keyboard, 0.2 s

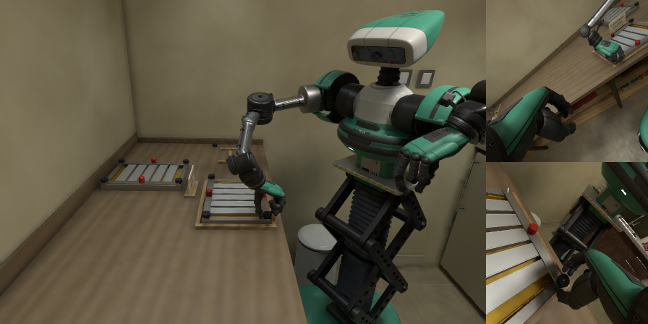R 93 524 857, 2 100 -1, 87 -1 49, 35, tips 15 22 124, 24 72 125, 6 72 125, -10 40 66, -21 39 59. L 365 289 589, 1 100 1, 100 -1 4, 16, tips 15 -31 125, 23 -61 126, 7 -62 126, -10 -40 66, -21 -39 59. Base. Camera 573, 1 38 93, 100 -3 0

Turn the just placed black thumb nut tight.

R> q4
